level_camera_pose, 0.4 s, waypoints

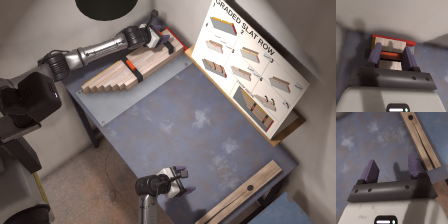R 15 1654 500, 72 62 31, 40 -1 -92, 72. L -76 1655 1134, 61 61 50, 63 0 -78, 49. Camera 1800, -3 91 42, 100 3 0
R504913375572562531540499408072 L481914533561561550563500422049

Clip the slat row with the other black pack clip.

L481915533562561549562500422038
